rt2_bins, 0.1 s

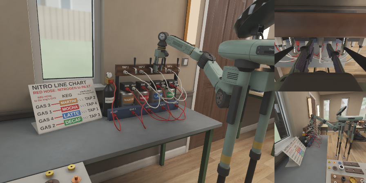R 838 32 1097, 14 0 -99, 1 -100 0, 40. Base. Camera -316 893 1271, 83 -49 -25, -49 -87 5

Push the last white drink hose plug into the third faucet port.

0 112 128 133 128 128 128 169 128 128 128
